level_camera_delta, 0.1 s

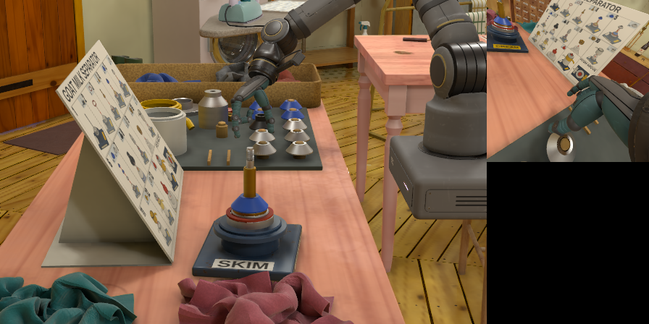R 19 441 1574, 18 92 -36, -89 0 -46, 43, tips 13 1 105, 13 77 105, 5 37 62. Base. Camera 1343, 0 31 95, 100 0 0

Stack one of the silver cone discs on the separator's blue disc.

R518511545500499499500t500500500i500500500m500500500 B500500500
